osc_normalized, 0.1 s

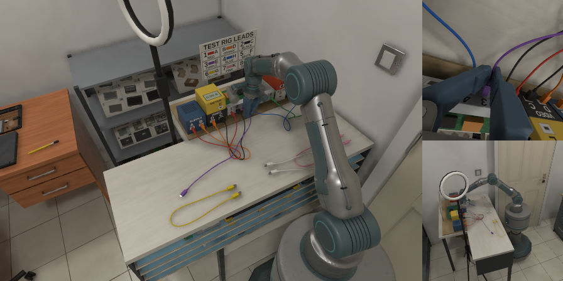R 670 -97 51, 2 9 -100, -4 100 9, 5. Base. Camera -101 427 873, 63 -27 -73, -45 -89 -6

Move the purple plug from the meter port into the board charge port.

[-0.005, -0.001, -0.001, 0.000, 0.000, 0.000, 1.00, 0.000, 0.000, 0.000]
